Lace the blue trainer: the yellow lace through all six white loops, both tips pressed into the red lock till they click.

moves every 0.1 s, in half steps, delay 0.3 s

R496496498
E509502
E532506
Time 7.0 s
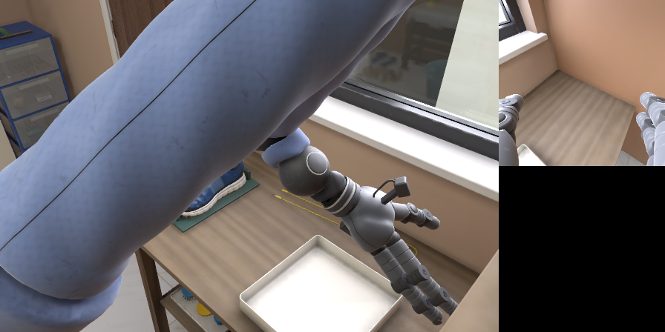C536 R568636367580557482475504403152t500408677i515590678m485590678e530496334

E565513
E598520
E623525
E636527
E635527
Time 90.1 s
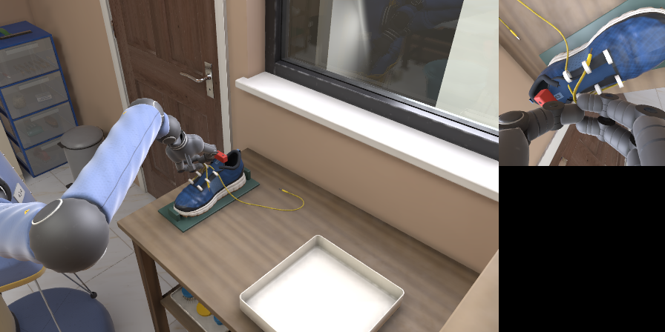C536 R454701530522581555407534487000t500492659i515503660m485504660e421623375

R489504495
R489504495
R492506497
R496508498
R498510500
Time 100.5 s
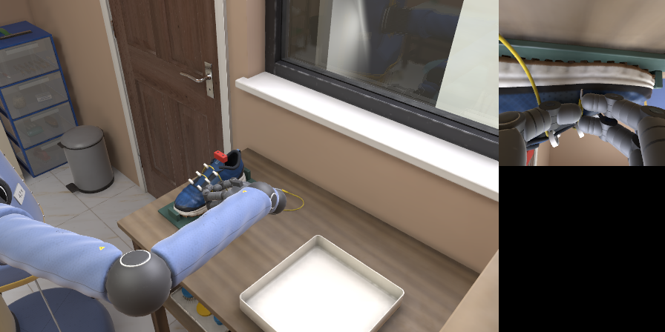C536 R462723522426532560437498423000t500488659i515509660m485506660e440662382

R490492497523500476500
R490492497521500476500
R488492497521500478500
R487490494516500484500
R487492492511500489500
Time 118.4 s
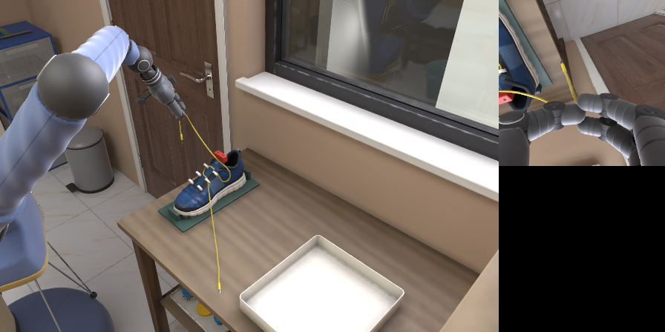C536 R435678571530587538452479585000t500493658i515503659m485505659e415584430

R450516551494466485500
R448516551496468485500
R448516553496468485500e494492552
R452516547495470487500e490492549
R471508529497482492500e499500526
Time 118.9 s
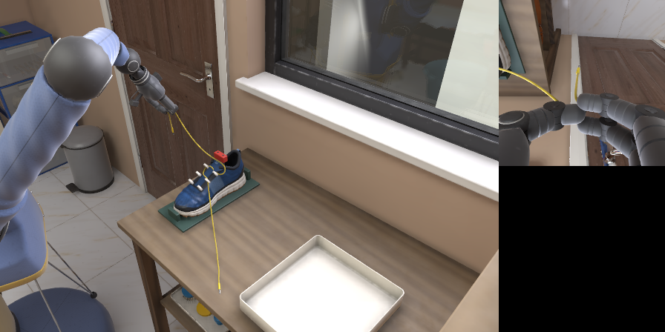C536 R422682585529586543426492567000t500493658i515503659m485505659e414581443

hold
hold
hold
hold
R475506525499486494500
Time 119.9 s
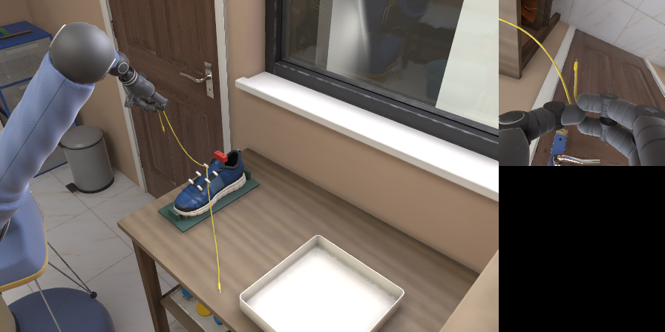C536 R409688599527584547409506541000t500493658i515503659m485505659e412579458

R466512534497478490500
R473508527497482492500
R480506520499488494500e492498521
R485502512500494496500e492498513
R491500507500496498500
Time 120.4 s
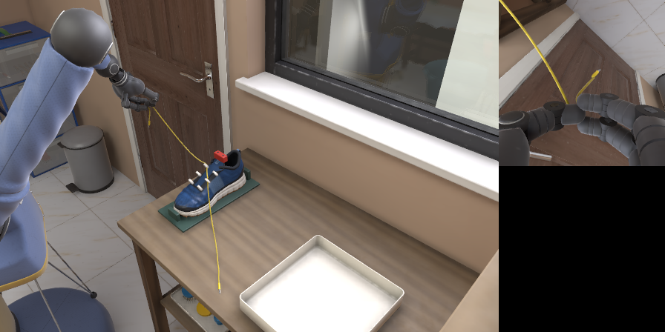C536 R397692611526582550403520516000t500493658i515503659m485505659e407577473

hold
hold
hold
hold
hold
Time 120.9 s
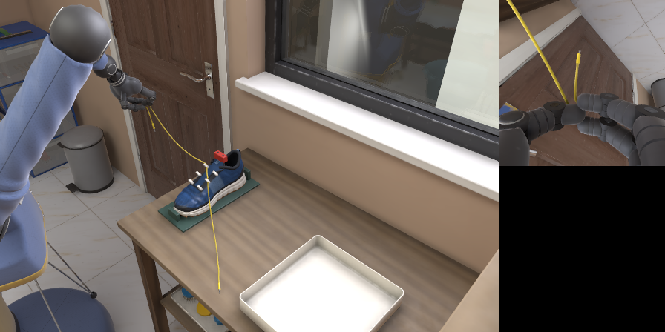C536 R394693614525582551403524509000t500493658i515503659m485505659e405577476

hold
hold
hold
R503496494
R508496487500498498500
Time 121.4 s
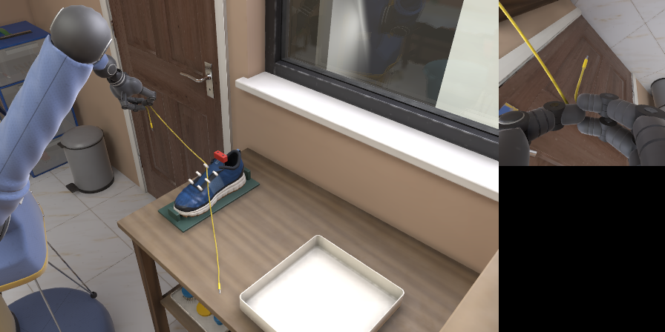C536 R394693614525582551403524509000t500493658i515503659m485505659e406577476

R517494476500496498500
R528494467498496498500
R539492456498494498500e521508442
R546490449498492496500e522510428
R553488438498492496500e528514415
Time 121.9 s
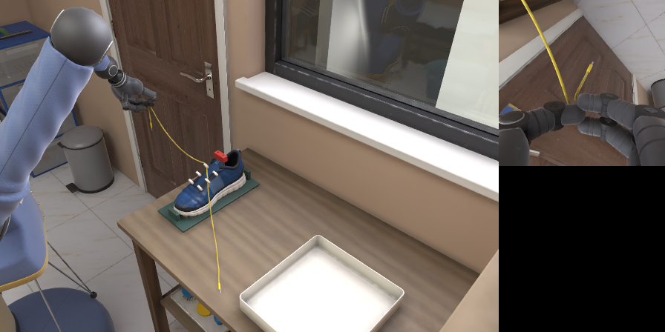C536 R396693611525582552403525508000t500493658i515503659m485505659e407577472

R560488432498490496500e529520407
R562488430499490494500e525524402
R562490429497490494500e521526404
R560488428496492496500e519528404
R562486431498492496500e515530403
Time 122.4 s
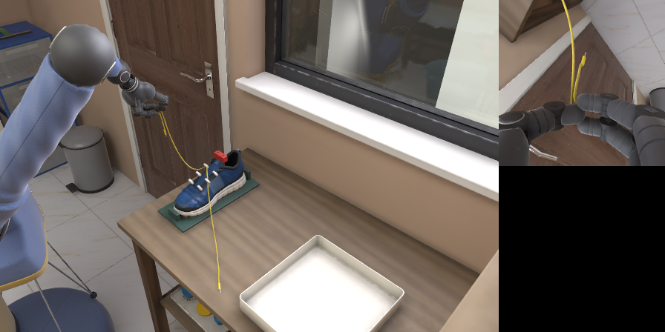C536 R411690596524581553404528501000t500493658i515503659m485505659e413580451

R562486431499492494500e511532405
R562486430499492494500e506532408
R560484432498494496500e504532410
R558482432498496498500e502532414
R558480432498498498500e497532417
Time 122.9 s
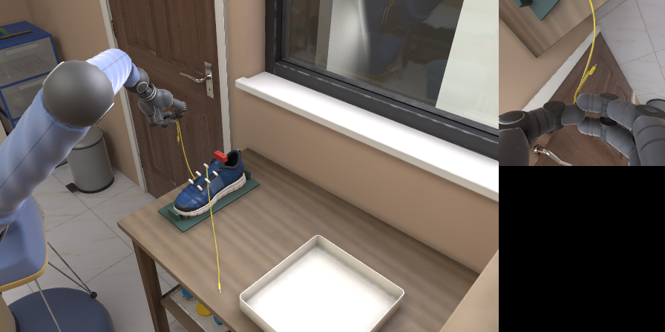C536 R429688576523581554406532492000t500493658i515503659m485505659e417588425

R560478430e493532421
R560478430e490532424
R558480430498500500500
R553486438e509554435
R547492441e515560441
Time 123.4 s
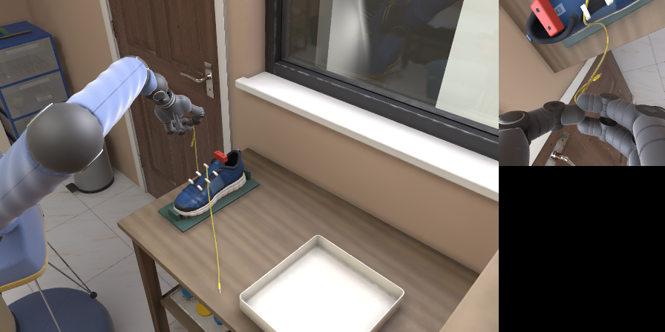C536 R446683557523580555407534488000t500493658i515503659m485505659e416596402

R538498450e506544450
R525500460e498528462
R509504473e497518473
R502506484e496512479
R499502494
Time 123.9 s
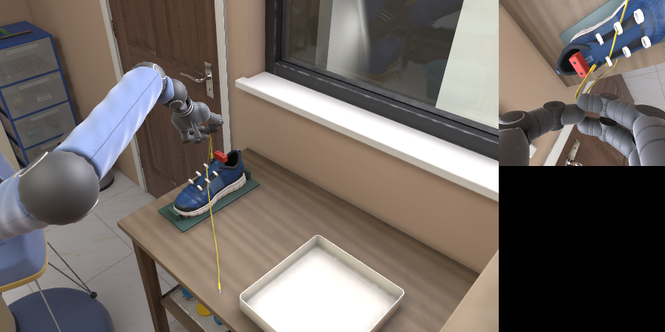C536 R461681540522581555407534488000t500493658i515503659m485505659e417608385

hold
hold
hold
hold
hold
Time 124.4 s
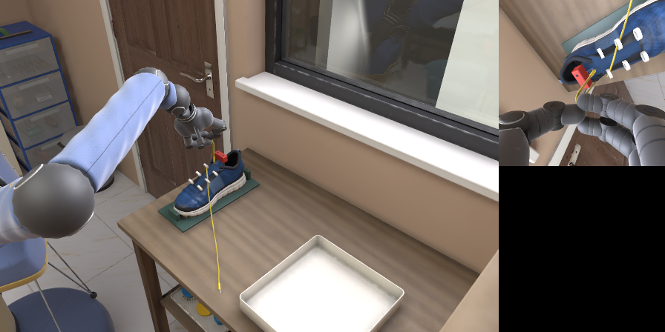C536 R462682535523581554407534488000t500493658i515503659m485505659e416610381

hold
hold
hold
hold
hold
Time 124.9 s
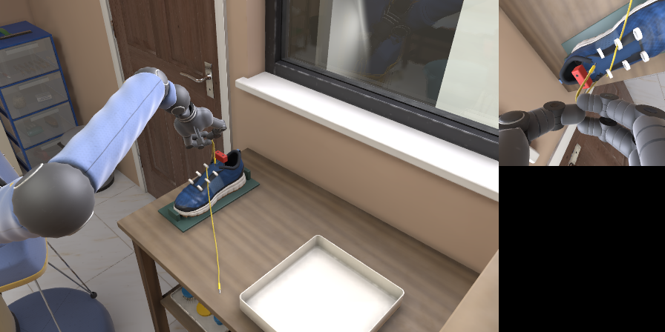C536 R462682535523581554407534488000t500493658i515503659m485505659e416610382

hold
R496502498
R498506496
R498506496
R498506496
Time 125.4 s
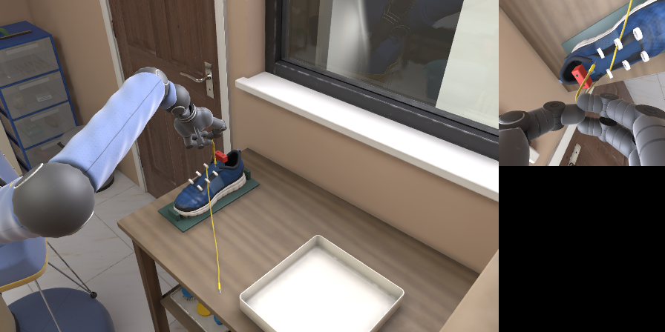C536 R462682535523581554407534488000t500493658i515503659m485505659e416610382

R499506494
R499506494
R496504496
R494504497
R494504499
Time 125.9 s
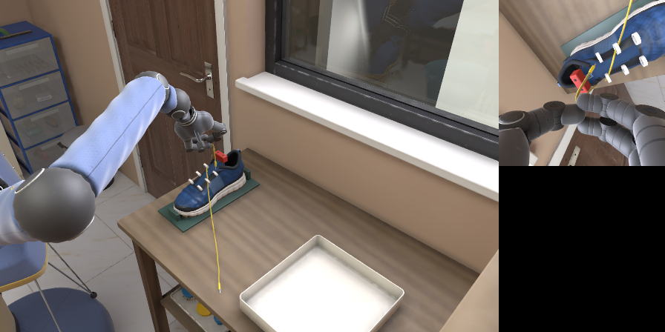C536 R463684534523581554407534488000t500493658i515503659m485505659e416612380

R494506499
R494506499
R496506500
R496508500
R498508502
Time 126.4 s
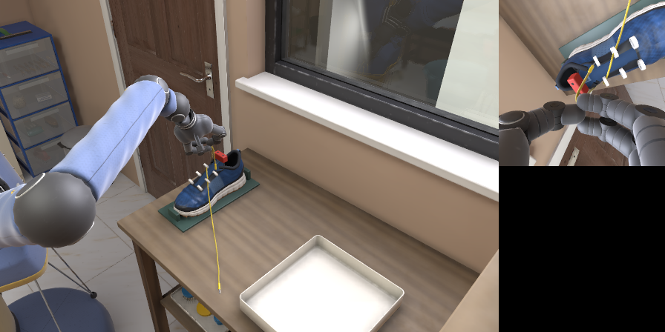C536 R462686533523581554407534488000t500493658i515503659m485505659e417613379

R499508506
R503506508
R503506508
R501506510
R499506510e504502502
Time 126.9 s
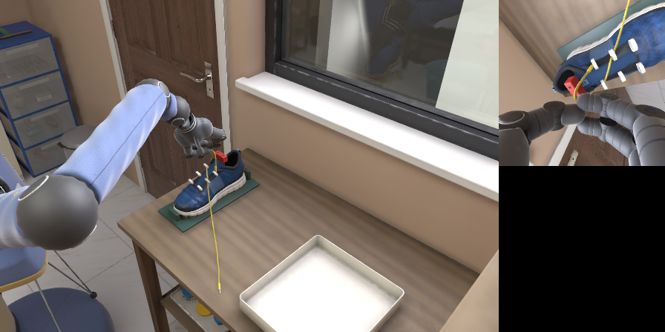C536 R462689533523581554407534488000t500493658i515503659m485505659e418614379

R499506510e504502502
R497508508e504504498
R495508506
R493510505
R493510505
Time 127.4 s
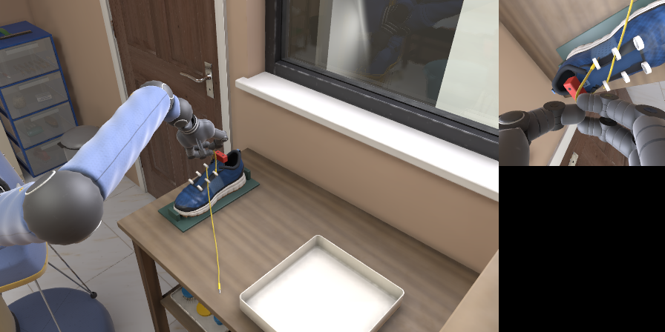C536 R463692535523581554407534488000t500493658i515503659m485505659e419614382

R494510503
R494508501
R494508499
R494510499
R494510499
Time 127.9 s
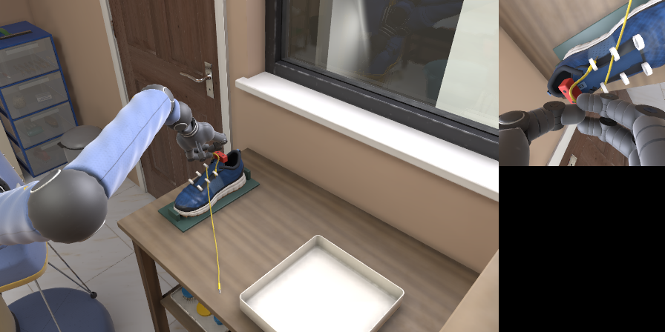C536 R462695536523581554407534488000t500493658i515503659m485505659e420614383

R494510499
R492508497
R491506495
R489504493
R491504495
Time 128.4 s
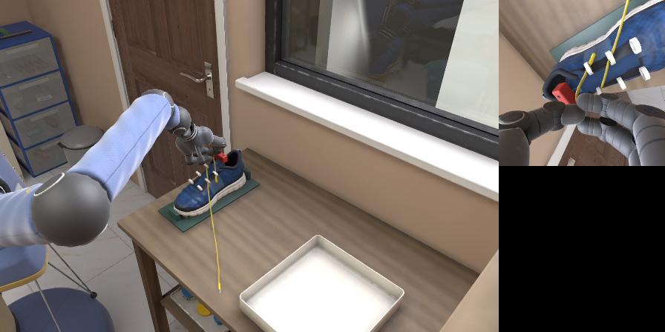C536 R461698536523581554407534488000t500493658i515503659m485505659e421616382

R492506497
R494508497
R496510500e501508492
R498510502e502508496
R499508506e506506501
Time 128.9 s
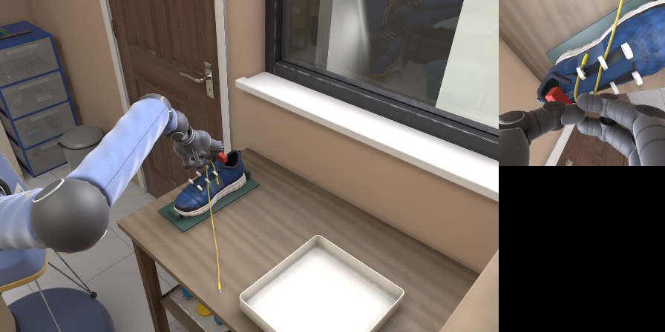C536 R459701534523581554407534488000t500493658i515503659m485505659e421618381

R501508510e508506503
R501506512e508504505
R503504512e508504505
R505502513e508504505
R505504511e508506503
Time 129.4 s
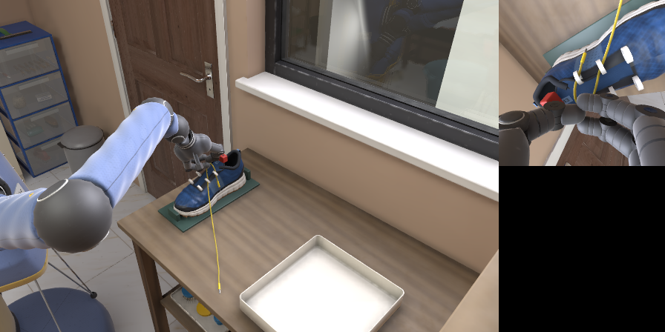C536 R460704535523581554407534488000t500493658i515503659m485505659e422618382

Re504506498
R500498502
hold
hold
hold
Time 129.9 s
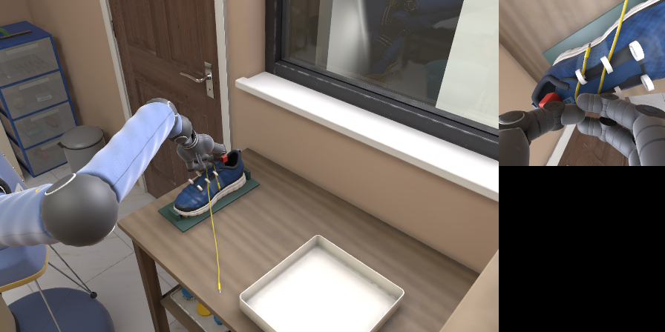C536 R461706538523581554407534488000t500493658i515503659m485505659e423618384

hold
Rt500503497i500498498m500498498
Rt500497499i500505500m500504500
Rt500490501i500512501m500510501
Rt500489502i500514501m500511501
Rt500490502i500513502m500509501
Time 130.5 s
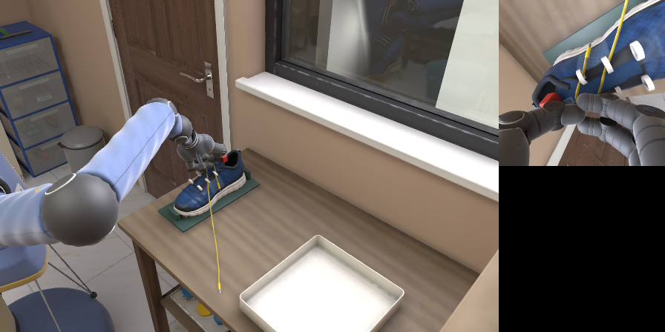C536 R461706538523581554407534488000t500493658i515503659m485506659e424618384

Ri500506501
Rt500499500
Ri500499500
Ri500499500
hold
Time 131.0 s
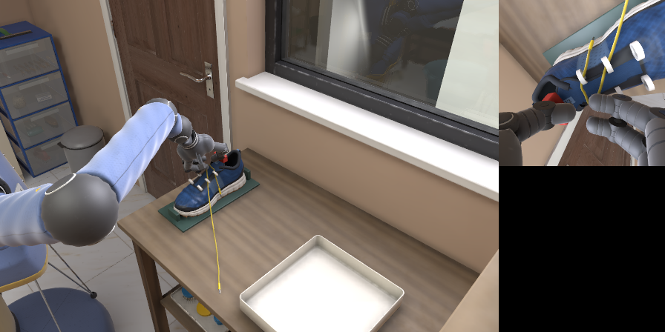C536 R461706538523581554407534488014t500481659i515518660m485517660e424618384

hold
hold
R498490502t500498500i500502500m500501500
R498482502
R496478500
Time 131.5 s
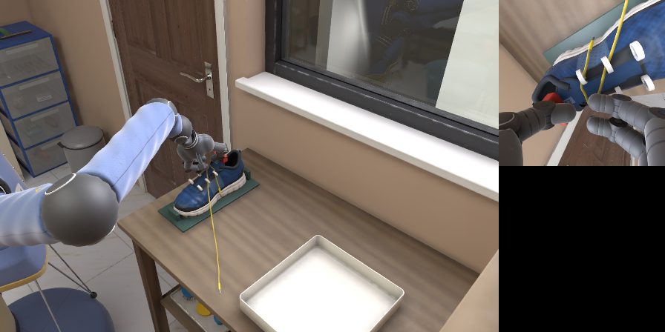C536 R461706538523581554407534488013t500481659i515517660m485518660e424618384

R496478500500498500500m500501500
R498478502
R498480502502502502500
R500490496506512517500e500514484
R505498491512524536500e503530474
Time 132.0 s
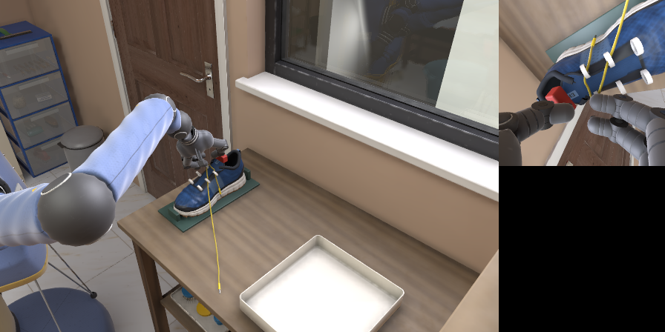C536 R461701537522581554407534487016t500480659i515519660m485519660e423617384

R507504489513528544500
R507506489513528544500
R507506489511530546500
R505504489509528545500
R505504491509528545500e506538481
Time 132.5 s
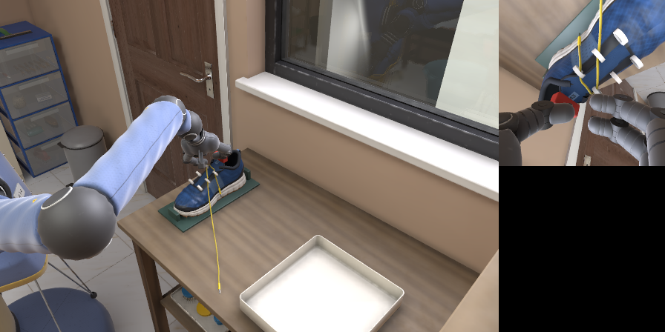C536 R462701536511581558401509506017t500480659i515519660m485519660e423621380

R507504489507528545500
R507504489505528547500
R507506489503526547500
R507508491501526546500
R505506491501526548500
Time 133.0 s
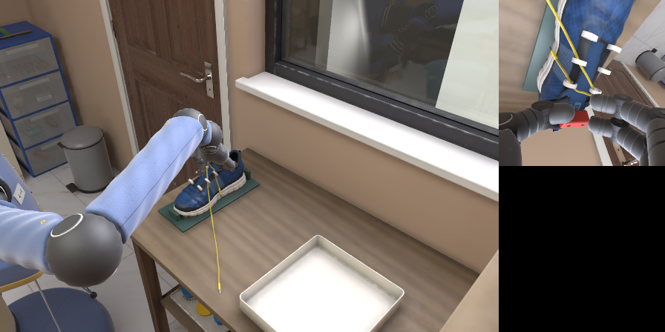C536 R464702532494577564412466532017t500480659i515519660m485519660e425631375

R505506489501524548500e507532491
R507508489499524548500e509532493
R505510492497522548500
R507512493495522548500
R507512491493522547500
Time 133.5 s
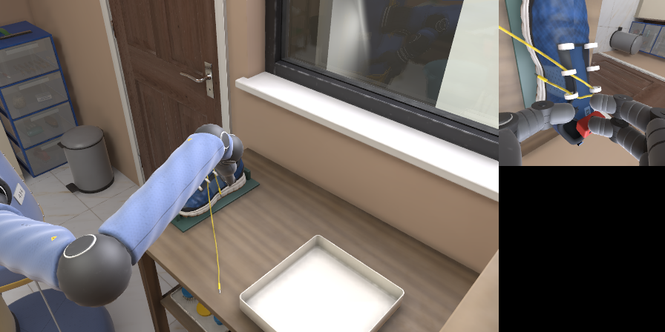C536 R466705529476569568446432550017t500480659i515519660m485519660e428641372

R505512491493522547500
R505514492492520549500e512538501
R507518495490518551500
R506522497488518549500
R504522496488518549500
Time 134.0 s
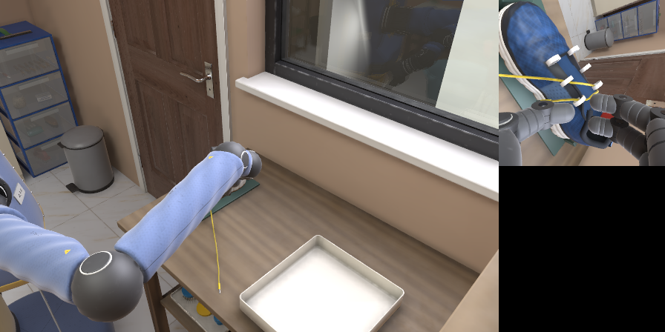C536 R468708527461559570493422562017t500480659i515519660m485519660e431651372

R505522494486516549500
R505524494486514551500
R504526498484512551500e517542510
R504528496484512551500
R504524496484510549500
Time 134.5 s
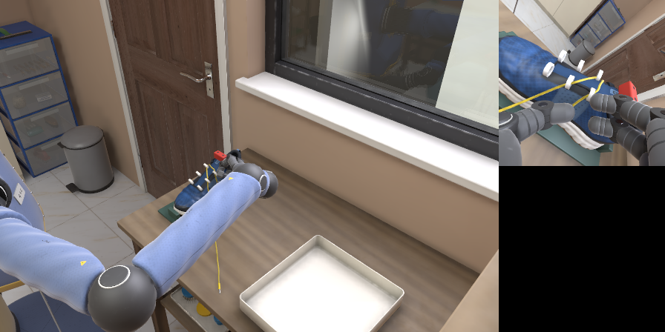C536 R470715525447546572538438568017t500480659i515519660m485519660e435662373

R505526494482510550500
R504524496480508550500
R504524496481506548500
R504520498486504539500
R500514500489502527500
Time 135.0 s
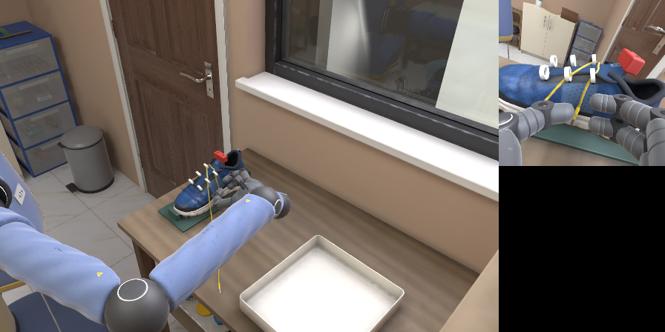C536 R472722524436530571567476570017t500480659i515519660m485519660e439675376

R498504502494500515500
hold
hold
hold
R491512505504502498500t500501500i500499500e496510496
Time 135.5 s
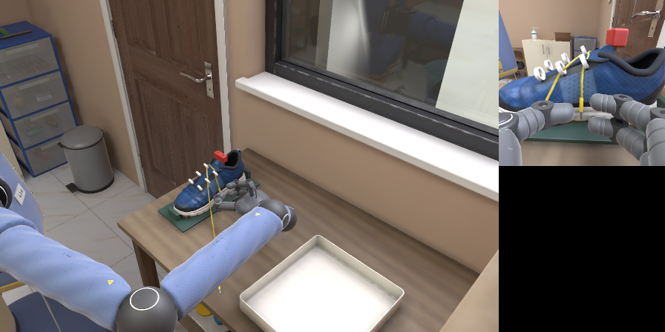C536 R473726523431519570572503570017t500480659i515519660m485519660e441685379

R485524510506502499500m500499500
R482520514506500501500
R484510514
R489502509
hold
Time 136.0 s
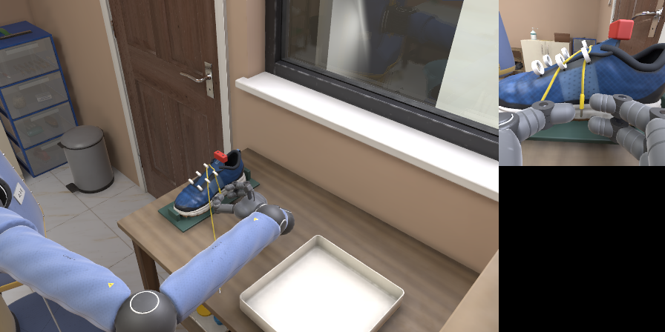C536 R471730525432517571572500569016t500480659i515518660m485519660e441687379

hold
hold
hold
R496498504
R493498505
R493498505
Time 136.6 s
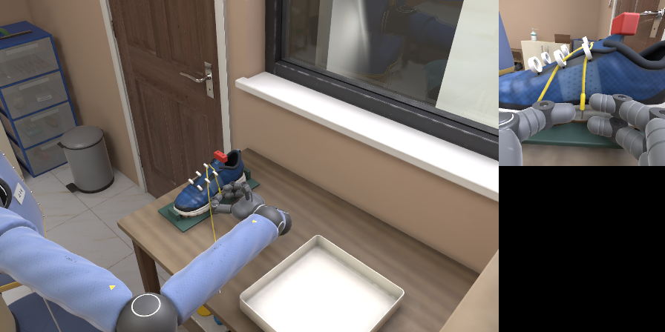C536 R469731526432517571572500569015t500481659i515518660m485518660e441690379

R498496500
hold
R498498502
hold
hold
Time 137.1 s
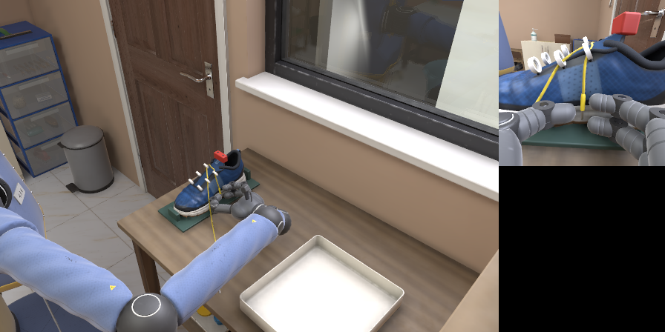C536 R469731526432517571572500569015t500481659i515518660m485518660e441690379

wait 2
R496496502
R493496505
R493498507
R493498507
R498498502
R498498500
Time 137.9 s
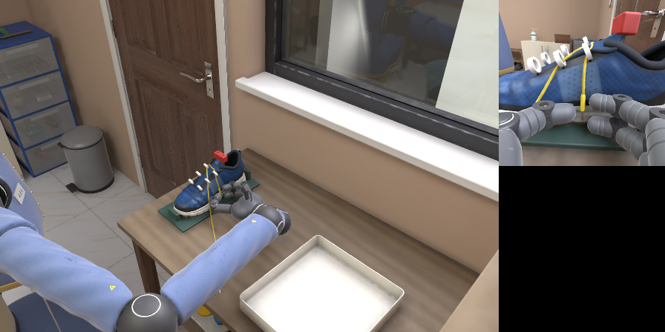C536 R469731527432517571572500569015t500481658i515518660m485518660e441690379

hold
hold
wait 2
R496498504t500504500i500495500m500495500
R493498505
R493500505t500504500i500495500m500495500
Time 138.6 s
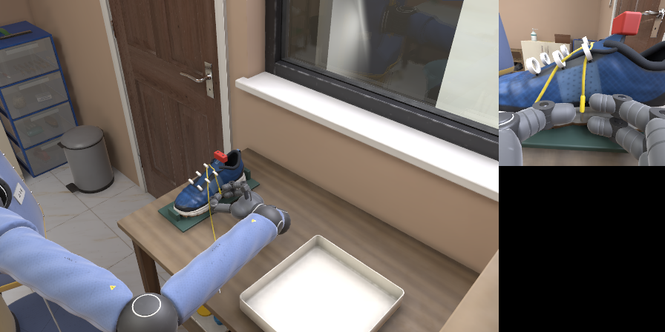C536 R469731527432517571572500569015t500481658i515518660m485518660e441690379

R493500505500500500500t500503500i500494499m500495500
R493500507t500503500m500495500
Rt500503501i500495500
Rt500503501m500496501
Rt500504500i500497500m500497501
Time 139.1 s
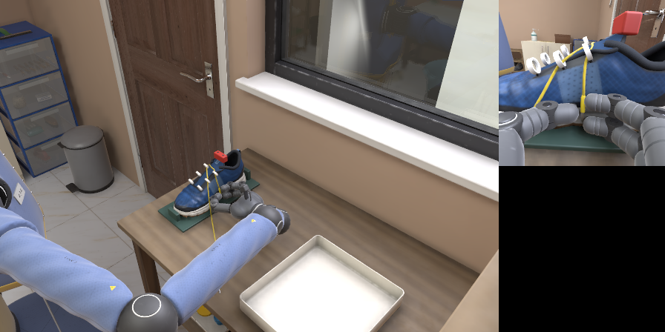C536 R468731527431516571572500569004t500485658i515511660m485512659e441690379

Rt500501500i500501500
Rt500501499i500498499m500499500
R492498503498500498500t500502498i500497498
R495488493489500491500e500468502
R496476479478500481500e500438502
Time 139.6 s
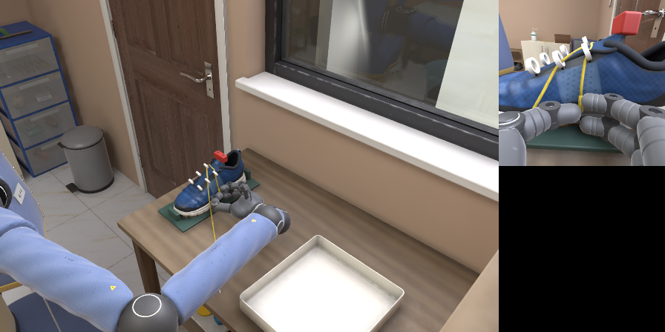C536 R469731527432517571572500569000t500487658i515508660m485508659e441690379

R499468472473500475500t500503498m500498499e502430504
R499468470467504472500t500504498i500496498e498432502
R497468472457510471500e494426501
R495472475449518470500t500505498i500495498m500498499
R494476479447528472500m500497499
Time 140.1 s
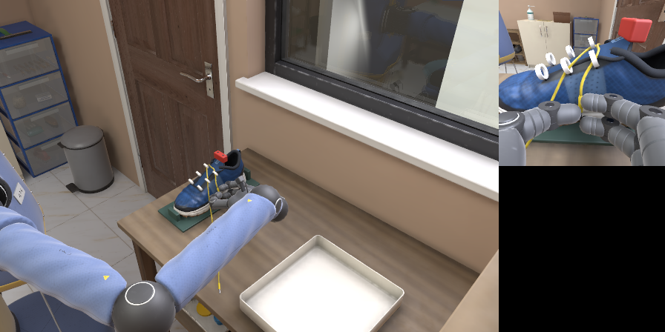C536 R469727523436537567573501568000t500487658i515508660m485508659e441680379

R496482481451534472500t500506497i500494497m500496498
R500488482455538471500i500493497
R513494477457532469500t500507496m500495498e497448512
R534504468459518467500e505438531
R551512461463500470500t500508495i500492496m500495497e505422543
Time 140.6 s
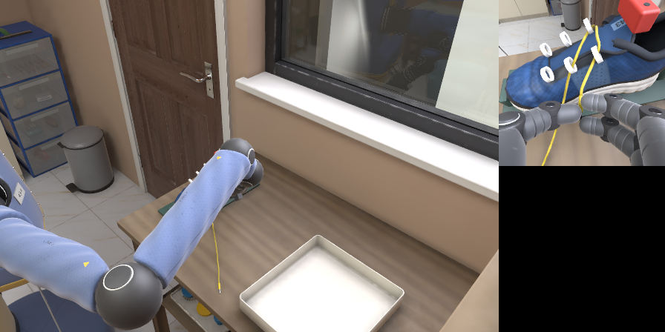C536 R469723516466577553588507547000t500488659i515508660m485508659e437664376

R561518457469484474500e500408550
R565520455470474481500e497398560
R566522453470472483500t500509494i500491495m500494496e500406570
R568522451472472485500e507434567
R564522449475476489500t500510494m500493496e512468554
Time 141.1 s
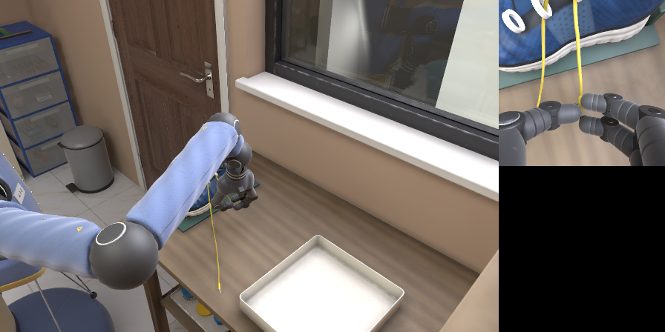C536 R482727505492596527590496543000t500488659i515508661m485507660e437645384

R563526445479480492500e512488538
R559528440485486492500t500511493i500490494e510502519
R555528438491492495500e508510505
R553526436494494497500t500512493i500489494m500492495e506516499
R551522441494496497500e506516499
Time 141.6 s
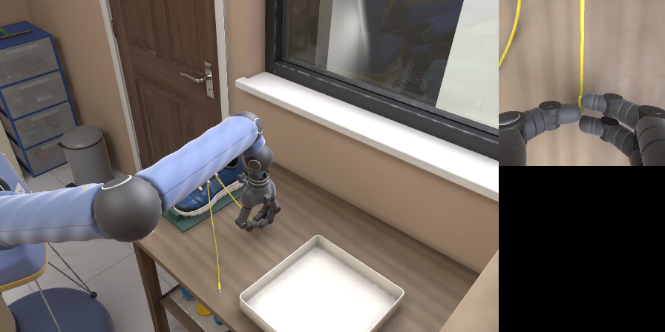C536 R501734490498600504578499562000t500488659i515508661m485507660e438630398

R540516452496498498500e506514499
R526506469
R510500487t500509494i500491495m500494496
Rt500508494
R498496502i500492495
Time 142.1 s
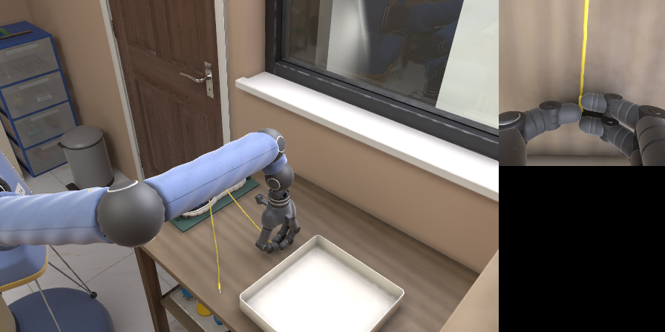C536 R514741475499600500576501565000t500488659i515508661m485508660e439632397

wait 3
Rt500505497i500495497m500497498
Rt500501500i500499500m500499500
Rt500499500i500501500m500501500
Rt500497500i500503500m500503500
Rt500496500i500504500m500504500
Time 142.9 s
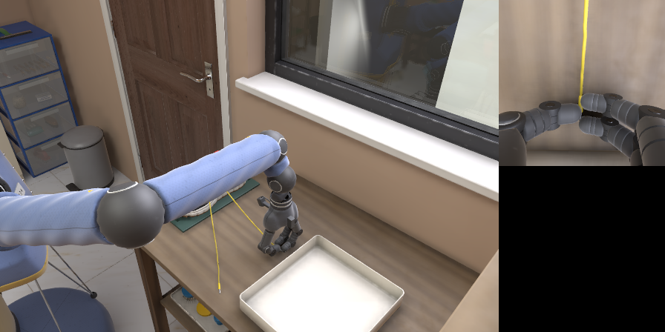C536 R515741474500600500576500565000t500488659i515508661m485507660e439633397

Rt500492500i500510500m500509500
Ri500510499m500510500
hold
hold
hold
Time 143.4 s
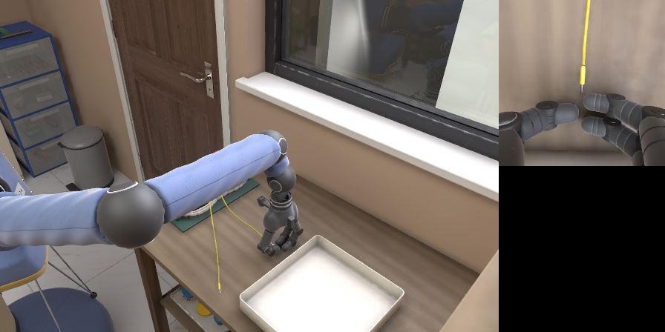C536 R515741474500600500576500565006t500483659i515512661m485512660e439633397

hold
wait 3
R486474515500480500500
R475454527500460500500
R473458529500446500500
R477476522500436500500e496478516
